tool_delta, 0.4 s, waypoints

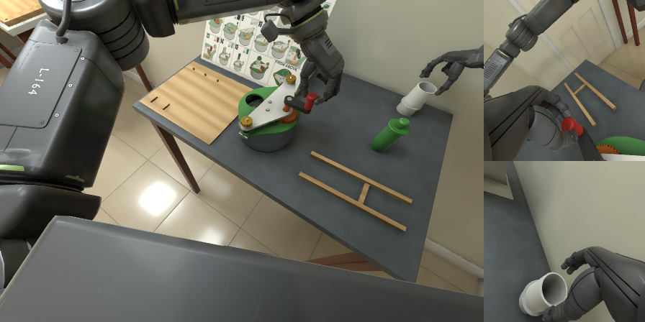R 553 377 478, 0 100 0, -3 0 100, 63, tips 13 2 104, 20 77 106, 5 77 105, -9 33 55, -18 33 50. L 154 297 335, 0 100 -2, -82 1 57, 19, tips 13 -23 105, 21 -54 105, 5 -55 105, -8 -35 47, -18 -35 43. Base. Head 10 60. Camera 487, 0 87 50, 100 0 0

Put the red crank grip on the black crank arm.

R500500500500500500501t500500500i501500500r500500500l500500500 L500500493500500500512t500506500i500493500m500493500r500500503l500501501 B500500500
